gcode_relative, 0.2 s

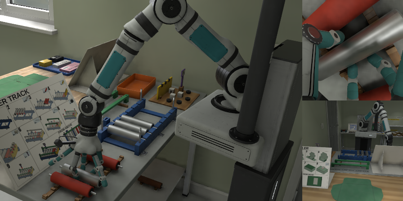R 400 413 32, -4 22 -97, 17 -96 -22, 50, tips 0 -33 146, 112 -36 130, 20 27 147, -19 26 146, -113 -37 129. Base. Camera -289 1046 756, 51 -75 -42, -81 -58 7

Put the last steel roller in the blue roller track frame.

G91 G1 X0.0 Y0.0 Z0.0 A0.0 B0.0 C0.0 S41.3
M100 (thumb) 0.0 4.1 0.0
M100 (middle) -3.0 -3.8 0.8
M100 (ring) 2.2 -4.0 0.0
